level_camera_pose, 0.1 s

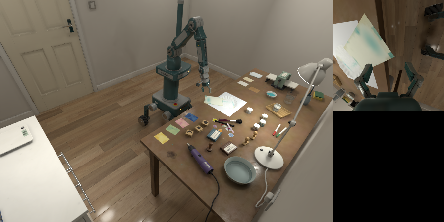R 377 913 1343, 23 93 -29, -61 37 70, 68. Base. Camera 946, 2 65 76, 100 -3 0
R594728586523593471439537570068 B500500500

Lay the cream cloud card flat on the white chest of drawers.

R591732587533585459446553566068
